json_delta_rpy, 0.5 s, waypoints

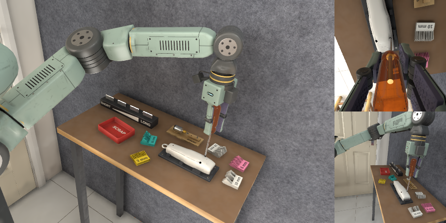R 515 -511 957, 0 -2 -100, 85 -52 1, 25. Camera -137 -468 1406, 83 12 -55, 20 -98 9

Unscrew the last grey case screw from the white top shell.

{"arm": {"position": {"x": 0.3, "y": -0.7, "z": 0.1}, "rotation": {"roll": 0.1, "pitch": 0.4, "yaw": -53.1}, "grip": 0.13}}
